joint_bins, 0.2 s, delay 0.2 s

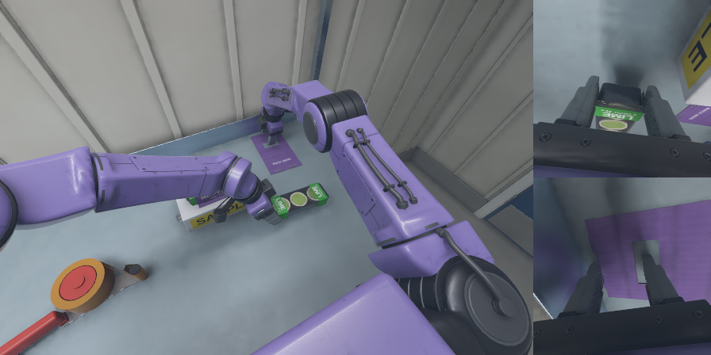R joints 105 7 -7 44 22 -52 -85, 717 -350 22, 29 -2 -96, -95 8 -29, 50. L joints 120 -11 54 88 133 37 142, 399 -192 69, -4 -42 -91, 100 -9 0, 57. Torso joints 745. Base. Camera 118 -35 605, 56 -29 -78, -46 -89 0

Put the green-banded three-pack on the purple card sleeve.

128 128 128 128 128 128 128 137 127 127 128 127 128 128 128 109 128 128 128 128
